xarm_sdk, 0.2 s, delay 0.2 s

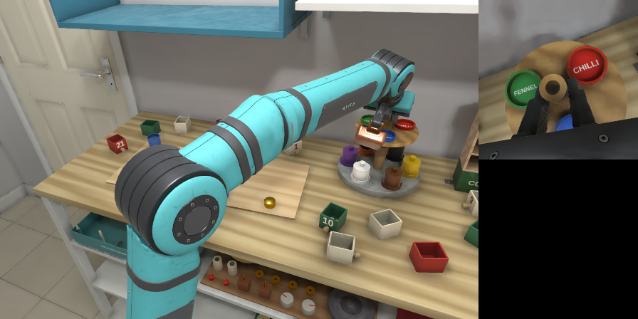R 692 -564 195, 56 -31 -77, -48 -87 0, 23. Camera -154 -244 641, 82 10 -57, 8 -100 -6
arm.set_servo_cartesian([691.5, -564.2, 194.7, 180.0, -39.5, -29.0])
arm.set_gripper_position(180)

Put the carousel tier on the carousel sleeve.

arm.set_servo_cartesian([690.7, -564.0, 150.5, 179.9, -39.5, -28.8])
arm.set_gripper_position(0)
